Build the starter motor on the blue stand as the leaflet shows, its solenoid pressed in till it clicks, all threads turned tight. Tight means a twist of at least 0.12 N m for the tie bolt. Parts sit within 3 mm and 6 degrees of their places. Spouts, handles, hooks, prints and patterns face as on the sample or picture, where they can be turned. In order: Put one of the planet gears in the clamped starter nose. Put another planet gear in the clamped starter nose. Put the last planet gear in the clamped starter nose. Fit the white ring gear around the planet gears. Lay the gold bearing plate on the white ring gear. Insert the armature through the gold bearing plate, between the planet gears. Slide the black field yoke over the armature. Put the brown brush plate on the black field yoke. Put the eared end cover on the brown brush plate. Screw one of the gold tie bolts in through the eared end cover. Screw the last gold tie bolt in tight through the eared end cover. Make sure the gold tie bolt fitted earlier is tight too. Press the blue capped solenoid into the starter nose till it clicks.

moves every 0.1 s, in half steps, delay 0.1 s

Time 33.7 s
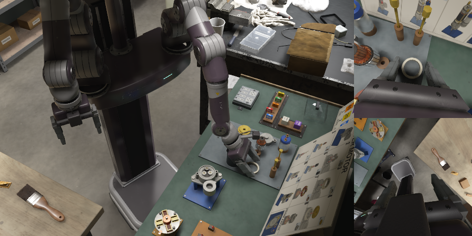C547 R425695416501600500407500463094e420598474 L563778442556579477460501408067e521667479

hold
hold
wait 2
L501498502498500501496
hold
hold
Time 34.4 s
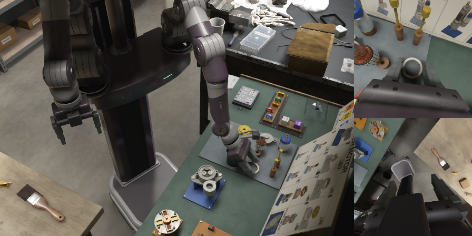C547 R425695416501600500407500463094e420598474 L563777442556579476460501408053e521667479

hold
L499480503500502500500
L496460500500504500500
L486434496500510500500
L472420490500514500500
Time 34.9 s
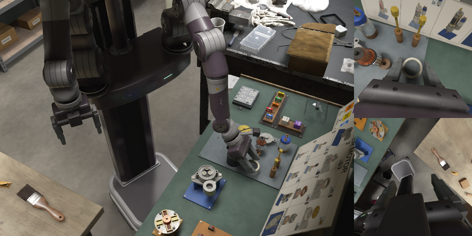C547 R425695416501600500407500463094e420598474 L563772442555579475458500409053e520663480

L452420483500516500500
L434430475502516499500
L418444467502516499500
L409458463500516500500
L403468464501518502500
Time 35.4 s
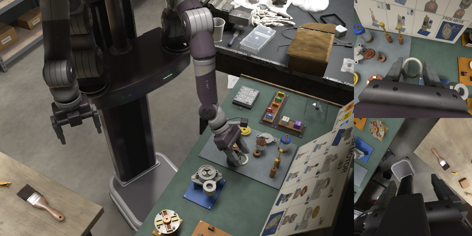C547 R425695416500600500407500463094e420598474 L547754436552579467446501416053e511646483

L402472463501518502500
L402482463498518501500
L406492465498518501500
L431508474499514503500
L456518483501510502500
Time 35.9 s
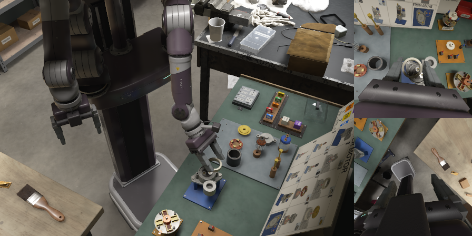C547 R425695416501600500407500463094e420598474 L523750426546579460434501425053e497642481

L480516493500506500500
hold
hold
L500498504
hold
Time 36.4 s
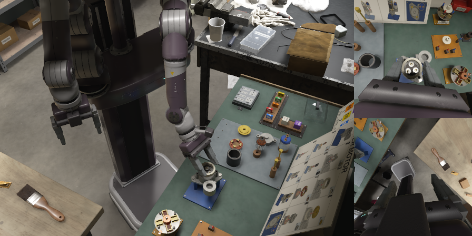C547 R425695416501600500407500463094e420598474 L520753424545579458431501428053e494644479

L499500503
L499502503
L499504503
L499508503
L499510503
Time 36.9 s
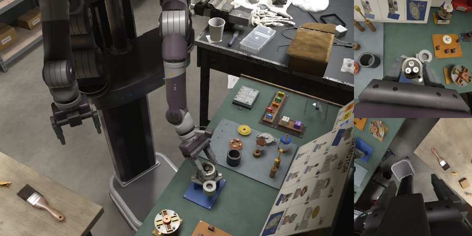C547 R425695416501600500407500463094e420598474 L519753425545579459431501427053e494645479

L501510502
L501508502
L501508502
hold
L500500504
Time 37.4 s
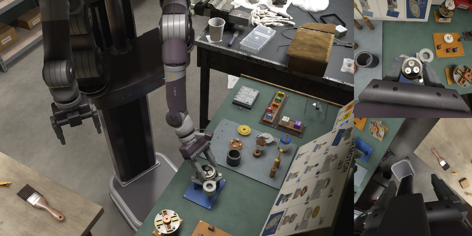C547 R425695416501600500407500463094e420598474 L519756424545579458431501428053e494648478

L502498504
hold
L501498502
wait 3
L500498504500500500510
L500498504500500500509
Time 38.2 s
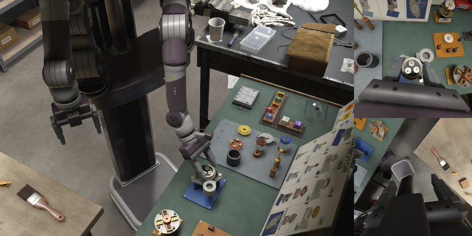C547 R425695416501600500407500463094e420598474 L519756424545579459431501428053e494648478

hold
hold
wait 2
L501482502498498501500
L504464507498496501500
L517454527500486500500
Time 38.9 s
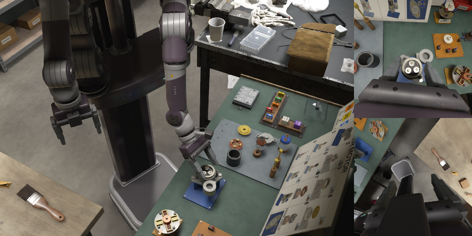C547 R425695416501600500407500463094e420598474 L519754425545579458432500427062e494647479

L533456552500476500500
L548480574500472500500
L558506589500470500503
L563526593502470499500
L562534592502474499500
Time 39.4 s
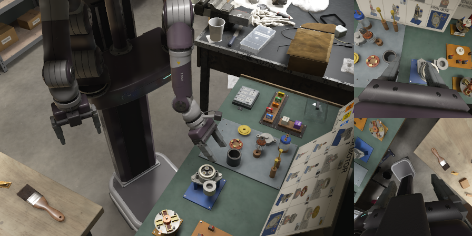C547 R425695416501600500407501463094e420598474 L530749441552579469449500414065e497639485

L560536593500476500500
L560536593500476500500
L560536593500474500500
L559536591502476499500
L559536591502476499500
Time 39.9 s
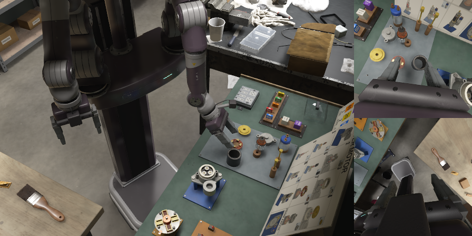C547 R425695416501600500407501463094e420598474 L546759464558580481469500405065e507644490

L557536592500474500500
L555536588500472500500
L552538586502472499500
L539536567502480499500
L527530545499490498500
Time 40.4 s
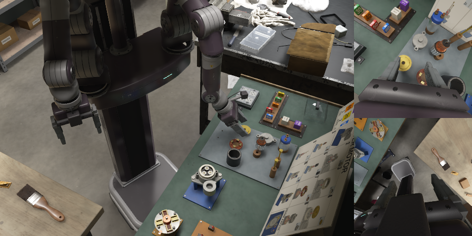C547 R425695416501600500407501463094e420598474 L560768486560580495491501400065e519653495

L513516523499496498500
hold
hold
hold
L501500502
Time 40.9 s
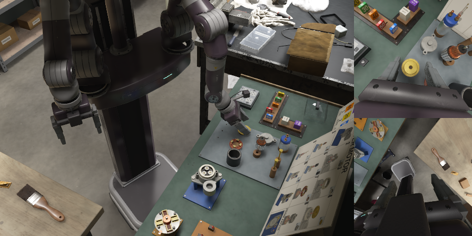C547 R425695416501600500407500463094e420598474 L562772490561579497494500400065e523657497

hold
L502506504
L503516505502500499500
L503522505
L502522504
L501514502
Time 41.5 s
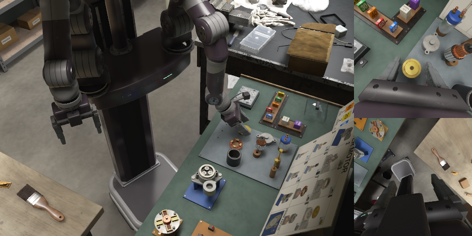C547 R425695416501600500407500463094e420598474 L563775490561579498494501400065e524660497

hold
hold
L498498501500502500486
hold
L499500503500500500500
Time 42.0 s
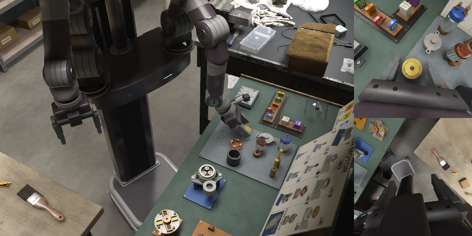C547 R425695416501600500407500463094e420598474 L563777490561579497494501400056e524662497

L499500503500500500496
hold
hold
L493478492500504500500
L486456478500508500500
L468444449500518500500
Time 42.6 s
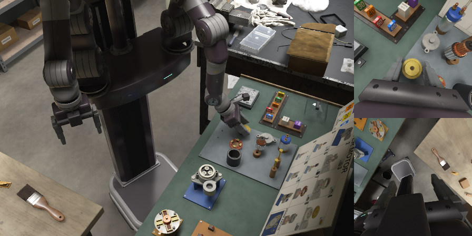C547 R425695416500600500407500463094e420598474 L562774489561579496492501400053e524661497

L451446427500526500500
L441450409500530500500
L437458402498528501500
L436462400498526501500
L435464403498526501500
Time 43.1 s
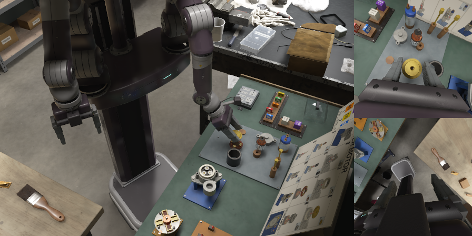C547 R425695416500600500407500463094e420598474 L549762469559579483470502405053e512649492

L434464401498528501500
L434464401499528503500
L435462403498526501500
L434464401498528501500
L434468401498530501500
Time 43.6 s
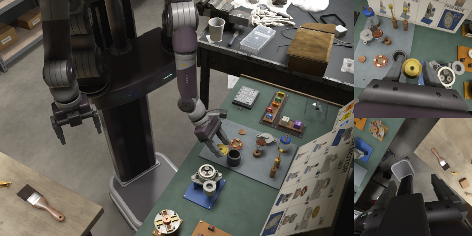C547 R425695416500600500407500463094e420598474 L532753443553579469449501414053e500642486

L438478408498532501500
L453498430498526501500
L468516454498518501500
L486516478498510501500
hold
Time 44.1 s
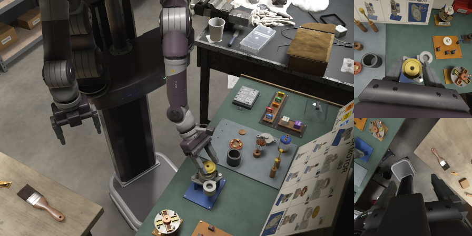C547 R424695416501600500407500463094e420598474 L520752425545579459432501427053e494643481

hold
hold
hold
hold
L499502503
L499506503
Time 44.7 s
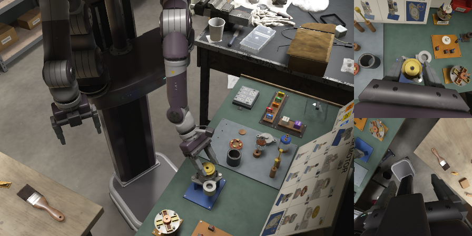C547 R425695416501600500407500463094e420598474 L520752424544579458431500428053e494644480

L499508503
L501508502
L501508502
hold
hold
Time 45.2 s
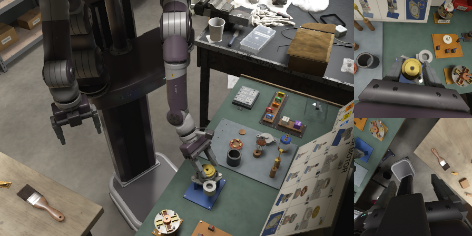C547 R425695416501600500407500463094e420598474 L520755424544579458431500428053e494647479

L499500503500500500510
L499500503500500500508
hold
hold
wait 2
L502484504
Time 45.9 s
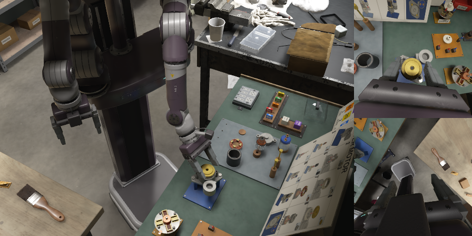C547 R425695416501600500407500463094e420598474 L520755424544579458431500428061e494647479

L506470506500498500500
L525462521499494498500
L548468537498490496497
L570480553496486497500
L584492561495482496500
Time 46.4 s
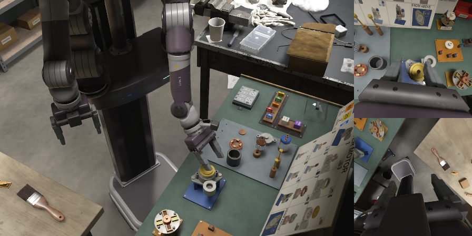C547 R424695416501600500407501463094e420598473 L526748429547578459434500425058e496641483

L588500564497482495500
L586506565499484494496
L587506566499486494500
L589506565497486495500
L589506565497484495500e547506524
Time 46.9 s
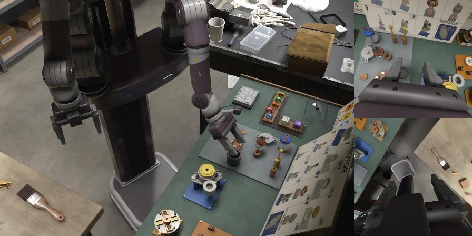C547 R425695416501600500407501463094e420598474 L549749445555575464445501416054e508641491

L587506566497484495497e547508520
L584508566499482494500
L579510561499482494500
L564514549499486494500
L543516533
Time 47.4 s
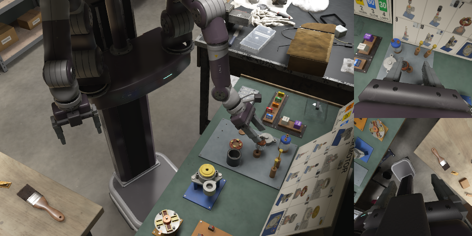C547 R425695416501600500407500463094e420598474 L570751461563572471458501409051e520644497

L521510518
hold
hold
hold
hold
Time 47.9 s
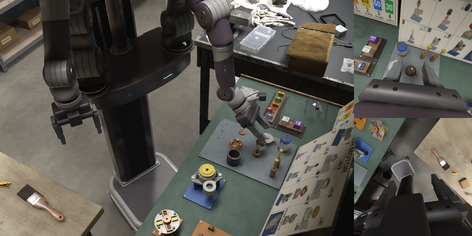C547 R425695416501600500407500463094e420598474 L574753464564572472460501409051e524646498

hold
L498500501
hold
L498498501
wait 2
L501514502
L501530502498498501500
L499544503
